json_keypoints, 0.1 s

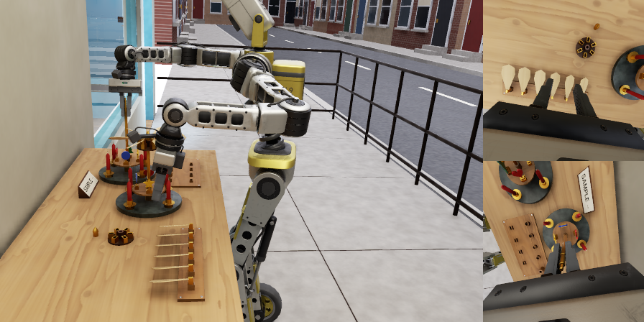R 498 80 239, -4 20 -98, 97 23 0, 9. L 223 581 172, 21 4 -98, 18 -98 -1, 40. Base. Camera -89 1555 610, 10 -94 -33, -99 -13 5
{"right": {"points": [503.4, 55.9, 356.7, 483.8, 77.1, 239.3, 512.2, 83.8, 239.4]}, "left": {"points": [198.4, 575.6, 288.9, 228.6, 551.3, 171.4, 217.5, 610.4, 171.7]}, "base": [0.0, 0.0, 0.000]}

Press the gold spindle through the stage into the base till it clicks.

{"right": {"points": [503.0, 55.8, 351.7, 488.3, 78.1, 234.3, 507.7, 82.7, 234.4]}, "left": {"points": [198.1, 575.4, 289.1, 228.3, 551.1, 171.6, 217.3, 610.2, 171.9]}, "base": [-0.1, 0.0, 0.000]}
